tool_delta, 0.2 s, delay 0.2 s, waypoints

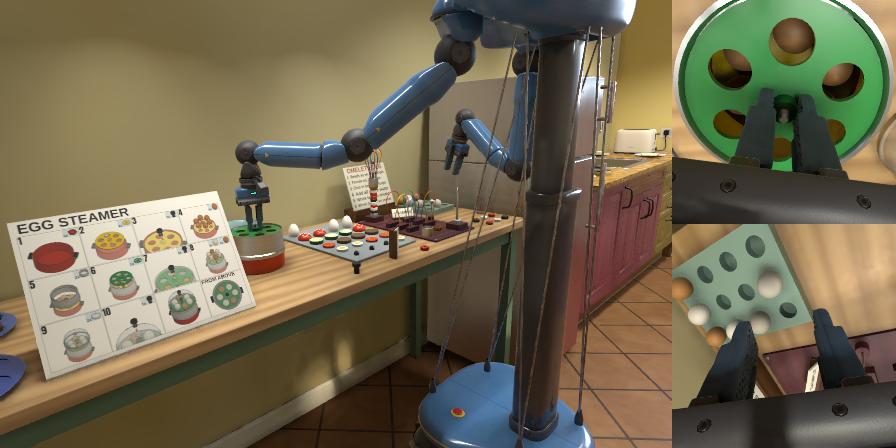R 488 248 1807, -16 96 24, 40 29 -87, 47. L -263 318 1243, 0 100 0, -93 0 -35, 19. Base. Camera 446, -1 25 97, 100 5 0

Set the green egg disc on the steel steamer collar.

R500500500 L500499502499500501521 B500500500
